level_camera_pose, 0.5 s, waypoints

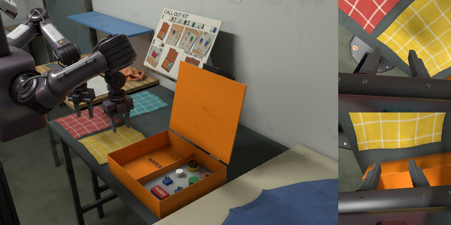R -233 723 1320, 0 100 0, 86 0 51, 50. L -409 730 1463, 2 100 4, 96 0 -29, 51. Base. Camera 1646, -2 45 89, 100 6 0
R442681580500600500586500551050 L398683616502600504596500471051 B500500500

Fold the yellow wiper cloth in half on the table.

R443698585500600500586500551050 L410695624500600501597500526051
